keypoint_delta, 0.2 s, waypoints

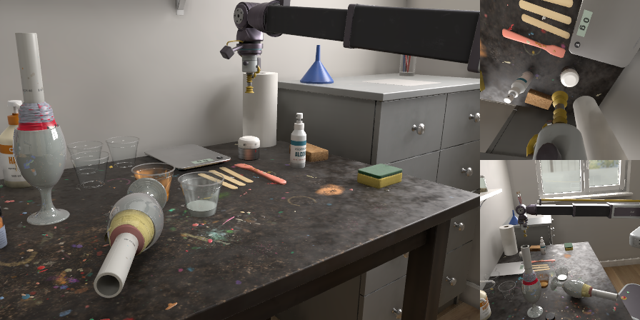R 25 133 1161, 0 100 0, -90 0 43, 40. Camera 328, 0 27 96, 100 0 0

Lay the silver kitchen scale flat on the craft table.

R447514506499500498501500502
